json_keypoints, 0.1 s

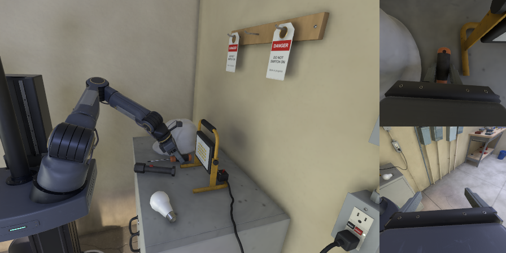R 342 -280 1206, 63 65 -43, 73 -68 4, 110. L -45 603 916, 5 57 -82, 100 -9 0, 31. Camera 718 373 1361, -89 31 -34, 31 95 5
{"right": {"points": [266.8, -357.9, 1258.3, 294.9, -235.9, 1204.1, 389.6, -324.9, 1208.6]}, "left": {"points": [-50.8, 534.2, 1014.0, -19.2, 600.3, 915.6, -70.2, 604.8, 915.5]}}

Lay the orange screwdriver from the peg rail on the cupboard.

{"right": {"points": [266.9, -357.7, 1258.7, 295.0, -235.7, 1204.4, 389.6, -324.7, 1208.9]}, "left": {"points": [-50.5, 535.0, 1012.4, -10.9, 599.6, 913.5, -77.8, 605.5, 913.4]}}
